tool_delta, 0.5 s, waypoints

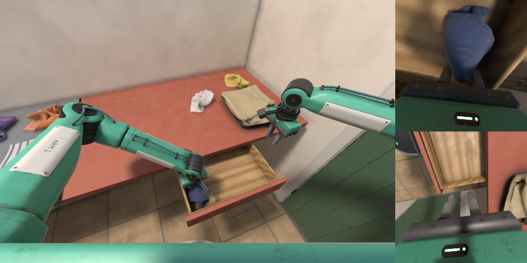R 294 484 396, 0 100 0, -34 0 94, 29. L -22 716 310, -3 99 10, -91 1 -42, 37. Base. Head 0 48. Camera 1444, 0 75 67, 100 0 0

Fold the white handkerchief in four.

R500500500499499500500 L480498460500500501503 B500500500 E500500
